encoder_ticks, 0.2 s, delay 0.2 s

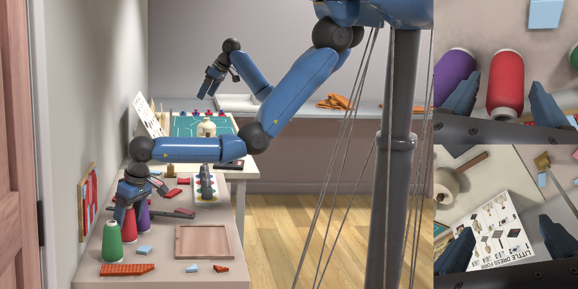R joints 10 32 106 3 -110 -4, 642 -300 324, 48 -3 -88, 7 100 0, 94. L joints 32 31 61 10 -82 -44, 589 493 66, 24 -5 -97, 19 98 0, 72. Torso joints 732. Base. Camera -121 1815 646, 31 -92 -23, -95 -32 2
2157,2411,3259,2079,797,2005,94,2416,2403,2748,2163,1112,1548,72,732,0,0,2048

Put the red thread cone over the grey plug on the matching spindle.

2157,2411,3259,2079,797,2005,94,2417,2403,2749,2163,1110,1548,40,732,0,0,2048
